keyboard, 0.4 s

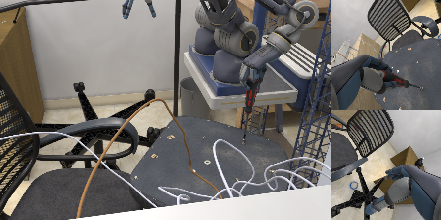R -89 337 1220, 0 100 0, -98 0 -18, 81, tips 13 -10 103, 18 89 104, 3 90 105, -11 90 102. L 239 426 854, -4 100 -2, 93 5 36, 20, tips 12 -20 104, 20 -52 104, 4 -55 105, -8 -37 47. Camera 1289, 0 51 86, 100 -1 0

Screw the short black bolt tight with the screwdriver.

L> d1 f2 e10 x15
